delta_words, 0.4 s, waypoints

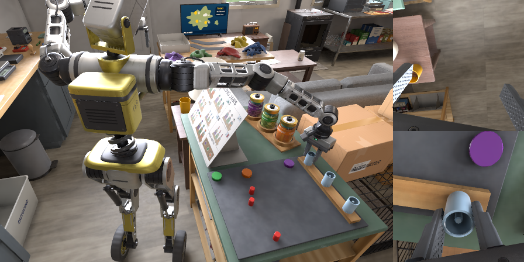R 490 684 697, 1 100 0, -58 0 81, 33. L -302 374 1177, 0 100 0, -99 0 11, 110. Base. Camera 1530, 0 62 78, 100 -1 0

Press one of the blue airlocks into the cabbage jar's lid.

R left 18 up 41 away 9 ccw 2 close 10 L right 0 B500500500
